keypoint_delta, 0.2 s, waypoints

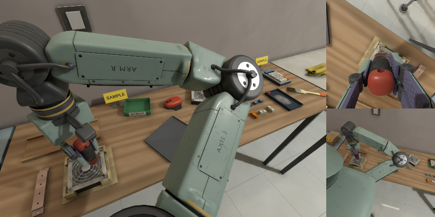R -189 333 195, 0 100 0, -58 0 -82, 31. Base. Head -20 44. Camera 539, 0 70 72, 100 0 0

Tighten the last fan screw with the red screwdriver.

R499506500502500487498500513 B500500500
